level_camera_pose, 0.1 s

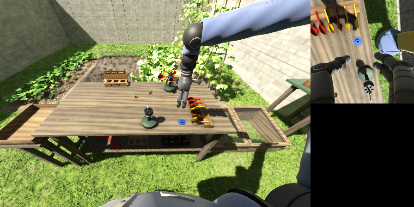R 168 447 484, 3 100 -6, -28 -5 -96, 65, tips 0 -45 176, 15 43 178, -15 43 178. Base. Camera 1509, 0 70 72, 100 0 0
R542612371503600494472495404065t500500500i500500500m500500500 B500500500

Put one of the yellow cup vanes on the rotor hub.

R553620370508599490476492403065
